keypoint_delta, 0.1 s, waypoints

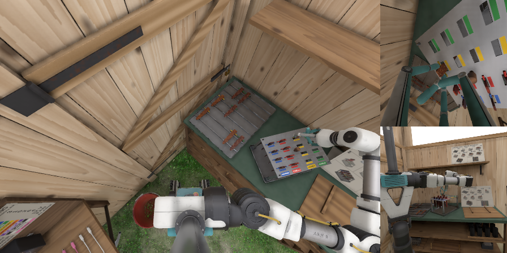R 593 835 314, -8 92 37, -72 20 -66, 44, tips 0 -20 200, -38 -22 122, -18 12 200. Base. Camera 1034, -1 91 42, 100 1 0

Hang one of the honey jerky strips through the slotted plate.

R501511499489503489511497509t500503499i500500500m504497499 B500500501
